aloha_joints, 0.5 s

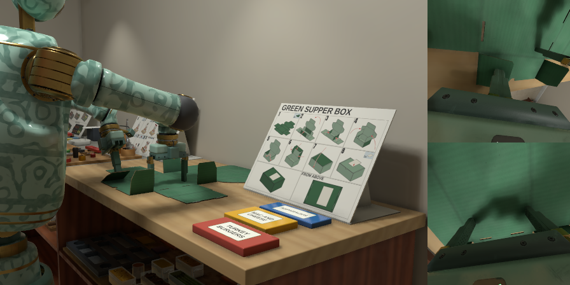R joints 83 13 -88 83 105 -104 15, 503 -21 15, 0 0 -100, 100 -4 0, 109. L joints 89 50 -100 124 98 -64 88, 390 109 41, -1 -42 -91, -5 -91 42, 0. Torso joints 268. Base. Camera -249 -1223 327, 61 78 -13, 79 -62 0
[1.546, 0.875, -1.751, 2.170, 1.702, -1.121, 1.530, 0.00, 1.442, 0.222, -1.536, 1.443, 1.840, -1.808, 0.260, 0.99, 0.268, 0.000, 0.000, 0.000]

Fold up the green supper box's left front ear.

[1.790, 0.816, -1.731, 2.157, 2.122, -1.480, 1.253, 0.00, 1.426, 0.217, -1.539, 1.432, 1.823, -1.794, 0.251, 1.00, 0.268, 0.000, 0.000, 0.000]
